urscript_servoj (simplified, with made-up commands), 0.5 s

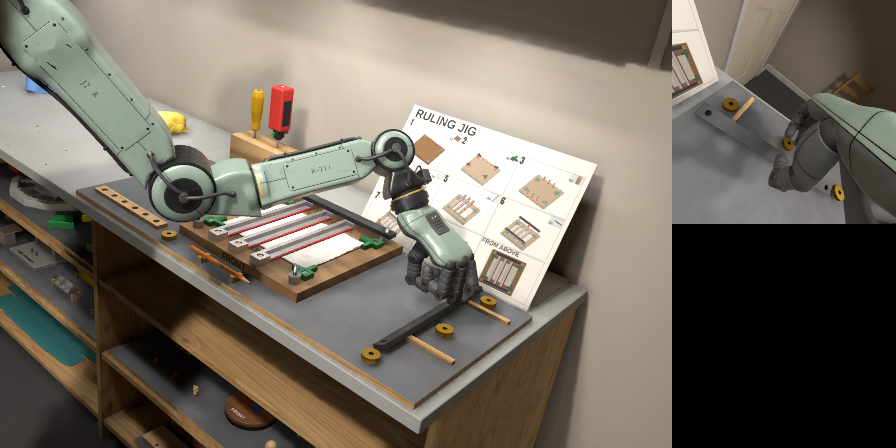R joints 35 32 74 -32 -83 54, 580 -464 815, 0 -3 -100, -2 -100 3, 20, tips 22 28 129, 23 82 130, 8 52 90, -13 48 80. Torso joints 591. Base. Camera -349 -937 1406, 72 55 -42, 64 -75 12
servoj([0.6033, 0.5630, 1.2904, -0.5577, -1.4571, 0.9414])
rq_move(210)
set_thumb([0.022, 0.028, 0.129])
set_index([0.023, 0.082, 0.130])
set_middle([0.008, 0.052, 0.090])
set_ring([-0.013, 0.048, 0.080])
set_torso([0.591])
set_base([0.000, 0.000, 0.0000])

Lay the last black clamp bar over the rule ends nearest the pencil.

servoj([0.6036, 0.5589, 1.2697, -0.5611, -1.4343, 0.9513])
rq_move(217)
set_thumb([0.022, 0.030, 0.128])
set_index([0.022, 0.082, 0.130])
set_middle([0.008, 0.053, 0.089])
set_ring([-0.014, 0.048, 0.079])
